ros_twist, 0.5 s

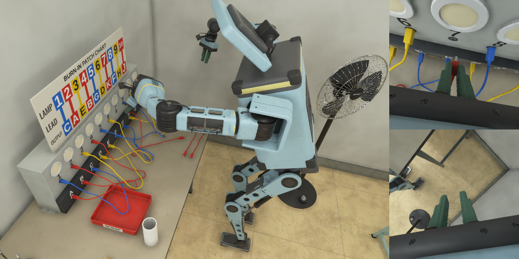R 440 -441 214, 14 21 -97, 84 -54 0, 22. L 693 86 148, 50 1 -87, 1 -100 0, 11. Base. Camera 106 1056 1016, 18 -72 -67, -96 -28 5

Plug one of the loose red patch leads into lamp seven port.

right_twist: {linear: {x: 0.000, y: 0.000, z: 0.000}, angular: {x: 0.00, y: 0.00, z: 0.00}}
right_gripper: {position: 0.022}
left_twist: {linear: {x: 0.041, y: 0.023, z: -0.005}, angular: {x: -0.01, y: -0.04, z: 0.03}}
left_gripper: {position: 0.000}
cmd_vel: {linear: {x: 0.000, y: 0.000}, angular: {z: 0.000}}
